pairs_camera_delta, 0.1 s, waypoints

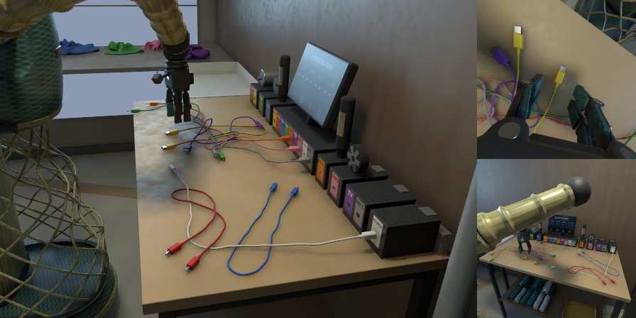R -189 -142 1352, -2 91 43, -46 -38 80, 56. Base. Camera 523, 2 -90 -43

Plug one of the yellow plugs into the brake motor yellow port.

position x=-1 y=+2 z=+0 rotation rx=+0.1 ry=+0.4 rz=+0.3 | base forward=+0 left=+0 turn_left=+0.0
